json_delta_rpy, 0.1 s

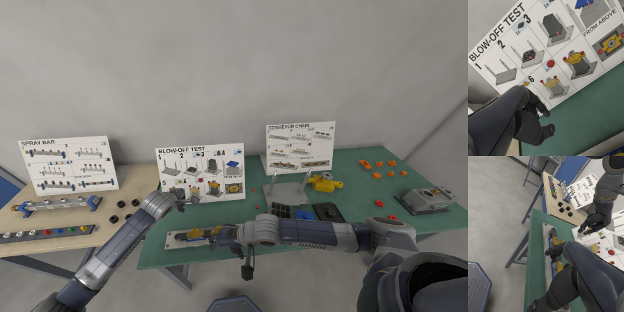R 304 -3 98, -6 3 -100, 41 91 0, 96, tips 15 -9 124, 24 104 125, 6 105 125, -10 40 66, -21 39 60. L 493 173 111, -1 0 -100, -100 0 1, 5, tips 15 -32 124, 15 -62 125, 6 -43 74, -10 -40 66, -21 -40 59. Base. Camera 117 -9 735, 73 -8 -68, -11 -99 0

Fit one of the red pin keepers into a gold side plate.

{"right": {"position": {"x": -4.8, "y": -18.3, "z": 8.2}, "rotation": {"roll": 0.0, "pitch": 0.0, "yaw": 1.0}, "grip": 0.76, "thumb": {"thumb_x": 0.1, "thumb_y": 1.6, "thumb_z": 0.6}, "index": {"index_x": 0.0, "index_y": -3.0, "index_z": 0.6}, "middle": {"middle_x": 0.0, "middle_y": -1.4, "middle_z": 0.0}}}
